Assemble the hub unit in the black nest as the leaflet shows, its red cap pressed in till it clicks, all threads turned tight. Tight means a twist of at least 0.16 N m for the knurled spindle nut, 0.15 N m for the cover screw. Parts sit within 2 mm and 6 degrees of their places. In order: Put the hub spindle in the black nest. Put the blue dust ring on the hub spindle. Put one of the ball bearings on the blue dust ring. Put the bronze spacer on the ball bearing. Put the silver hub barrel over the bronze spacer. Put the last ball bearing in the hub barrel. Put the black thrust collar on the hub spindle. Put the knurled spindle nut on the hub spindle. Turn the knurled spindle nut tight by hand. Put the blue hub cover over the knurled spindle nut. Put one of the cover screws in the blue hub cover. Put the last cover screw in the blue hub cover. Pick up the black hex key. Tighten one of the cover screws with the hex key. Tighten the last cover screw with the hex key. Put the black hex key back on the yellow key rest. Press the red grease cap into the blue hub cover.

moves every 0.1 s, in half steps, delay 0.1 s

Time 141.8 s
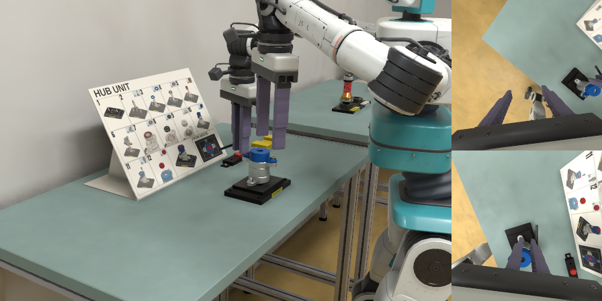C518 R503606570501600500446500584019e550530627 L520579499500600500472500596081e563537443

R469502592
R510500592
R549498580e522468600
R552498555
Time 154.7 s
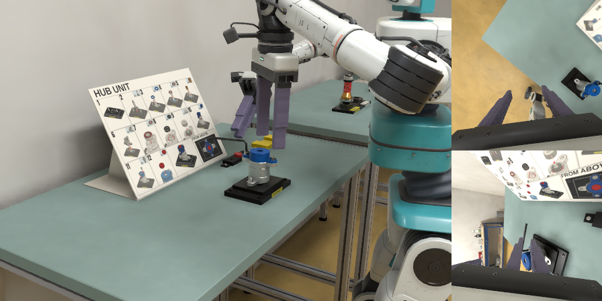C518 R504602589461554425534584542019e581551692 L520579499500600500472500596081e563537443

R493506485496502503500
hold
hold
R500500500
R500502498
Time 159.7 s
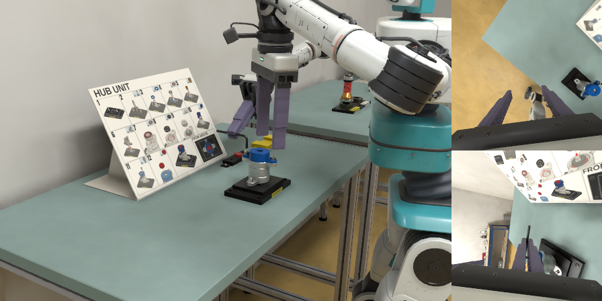C518 R502600583458550424525587543005e578552690 L520579499500600500472500596081e563537443

R518512537511490496500
R531520565524478489500e522492518
R545528591538466484500e517476515
R554526606548458484500
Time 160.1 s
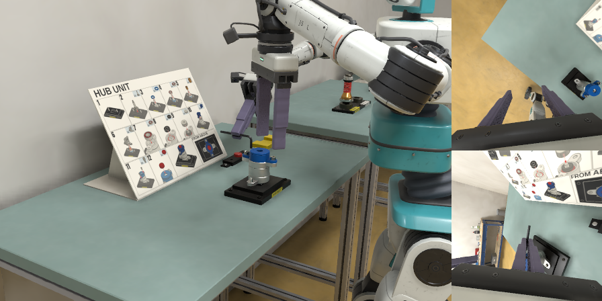C518 R507604594470562428523578558005e582550693 L520579499500600500472500596081e563537443

R555526613556454487500
R552524618561452490500
R551524620564452495500e490448490
R547522623564452502500e497452495
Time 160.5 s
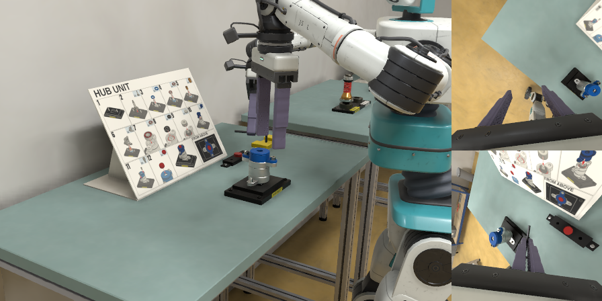C518 R519610618497589454503546589005e582541692 L520579499500600500472500596081e563537443

R545520626562452506500e509462502
R541520626562452512500e520466508
R537522625561452518500
R535522624560452523500
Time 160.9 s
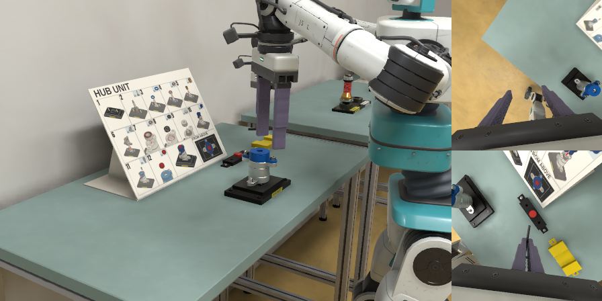C518 R529614645499600499467501595005e587534695 L520579499500600500472500596081e563537443

R530526618556452527500
R525538605547458529500
R522548587536466526500
R514546552522478518500
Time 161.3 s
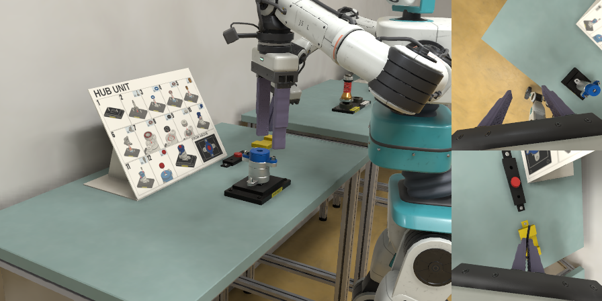C518 R536622670474591532443459572005e602539703 L520579499500600500472500596081e563537443

R506536521510490508500
R503520505505496503500
hold
R500500500
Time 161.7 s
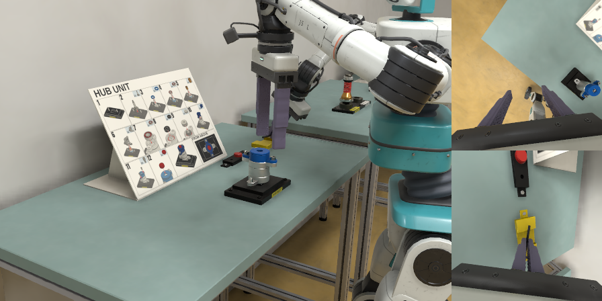C518 R537628675466586537441450563005e605542704 L520579499500600500472500596081e563537443

hold
hold
hold
R500510500
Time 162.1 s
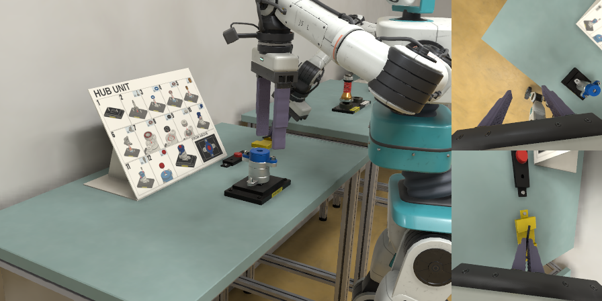C518 R537628675466587537441450563005e605542704 L520579499500600500472500596081e563537443

R500518500
R500518500
R500514500
hold
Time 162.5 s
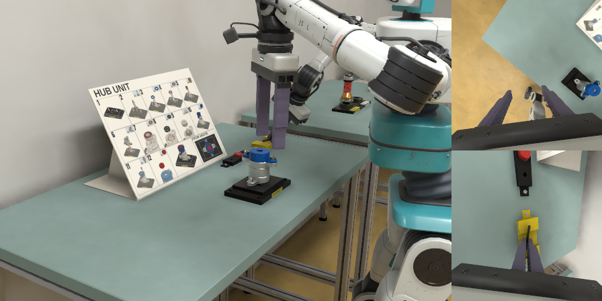C518 R537632675466586537441450563005e603543703 L520579499500600500472500596081e563537443

R500502500
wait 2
R500500500500502500510
R500500500500502500509
hold
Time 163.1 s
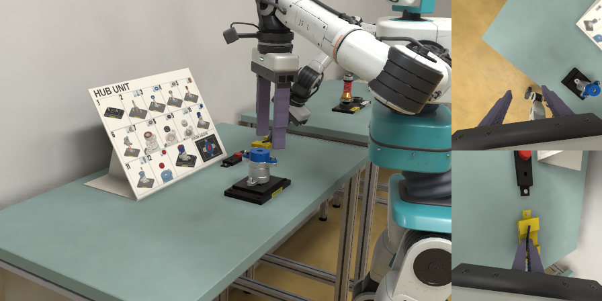C518 R537632675466586537441450564005e603543703 L520579499500600500472500596081e563537443

hold
R502492498
R505476495
R492470481495512497500e476478491
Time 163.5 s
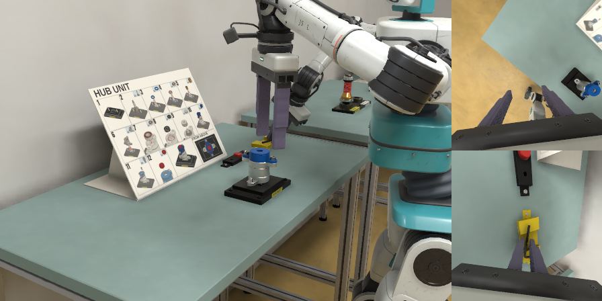C518 R537631674466587537441450564014e604542703 L520579499500600500472500596081e563537443

R471478457488538490500
R450488433479562486500
R442492416471578485500
R441492410465586491500
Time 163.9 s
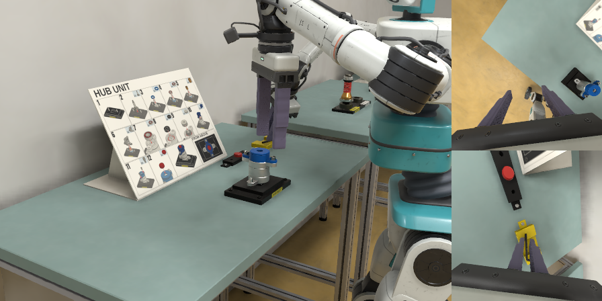C518 R529626664485593534464462585014e582539693 L520579499500600500472500596081e563537443

R439496408464588495500
R435500409464586501500
R433504411465584509500
R441508428473568509500
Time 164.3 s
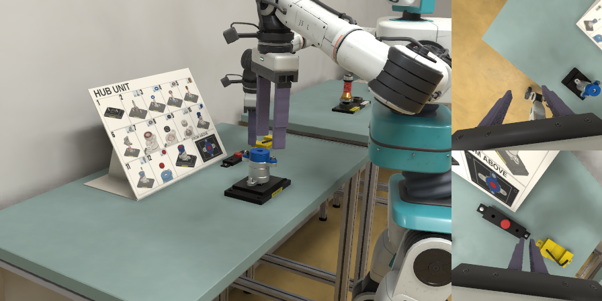C518 R515626643503599511527488596014e569544682 L520579499500600500472500596081e563537443

R458512451483540507500
R476510474493518505500
R490506492
hold
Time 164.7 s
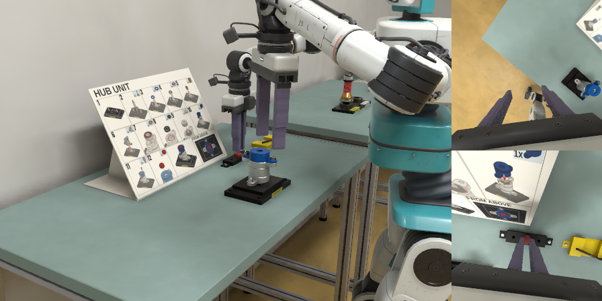C518 R508627634501600500553499585014e566547678 L520579499500600500472500596081e563537443

hold
hold
hold
R500500500500500500532
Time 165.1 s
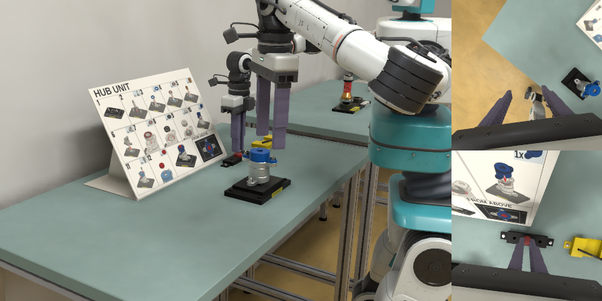C518 R507628634500600500552500585014e566547678 L520579499500600500472500596081e563537443

hold
hold
hold
hold
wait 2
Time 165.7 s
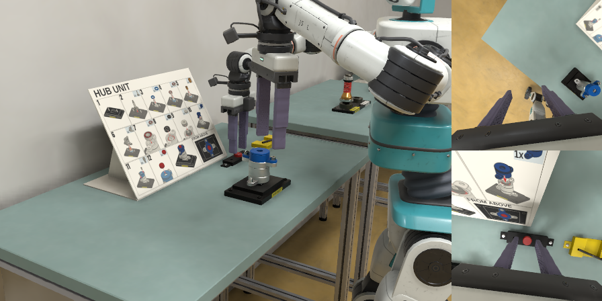C518 R507628634500600500552500585046e566547678 L520579499500600500472500596081e563537443

R500506502e500496500
R500514502
R502518502498502502500
R502518502
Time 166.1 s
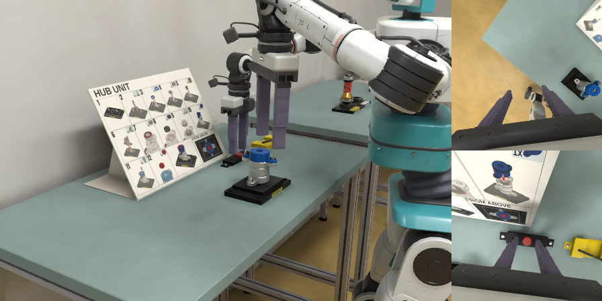C518 R508630634500600500552500585046e567547679 L520579499500600500472500596081e563536443

R500510502
hold
hold
hold
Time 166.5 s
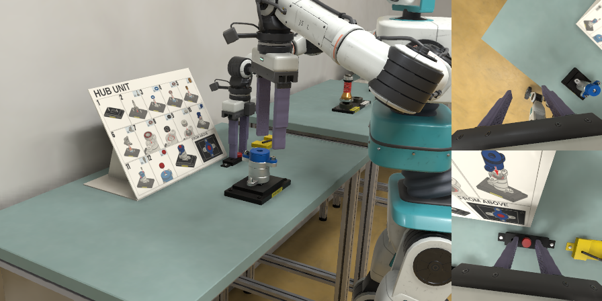C518 R508632634499600499553501585046e567548679 L520579499500600500472500596081e563536443

R500500500500500500460
R500500500500500500460
R500500500500500500460
R500500500500500500460
R500500500500500500475
hold
